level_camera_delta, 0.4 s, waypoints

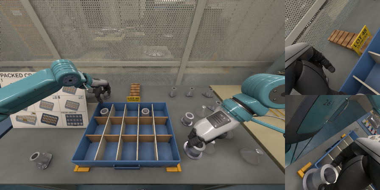R 182 326 129, 1 100 0, -98 1 -21, 21, tips 15 21 124, 15 72 125, 6 43 66. L -202 349 377, 0 100 0, -33 0 -94, 31, tips 15 -15 125, 16 -78 126, 6 -44 74. Base. Head 0 41. Camera 1350, 0 66 75, 100 0 0

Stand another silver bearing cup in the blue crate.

R414497577500549500485t501514497i501486497m500500497 L513498567500443500501t500500500i500500500m500500500 B500500500
